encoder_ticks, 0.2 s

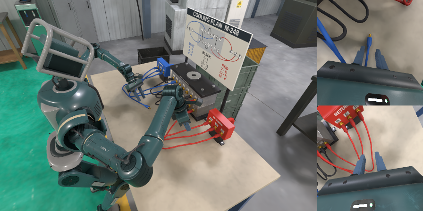R joints 124 65 -102 108 -91 93 60, 474 -344 210, 36 -13 -92, -34 -94 0, 28. L joints 101 57 -107 124 -88 43 -3, 420 99 61, 23 -56 -80, -93 -38 0, 31. Torso joints 322. Base. Camera 118 -764 808, 33 67 -67, 90 -44 1
3459,2790,883,3274,1015,3102,2732,28,3196,2694,835,3455,1052,2539,2017,31,322,0,0,2048

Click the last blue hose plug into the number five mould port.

3459,2790,883,3273,1015,3101,2731,28,3194,2672,830,3450,1025,2539,2056,26,322,0,0,2048
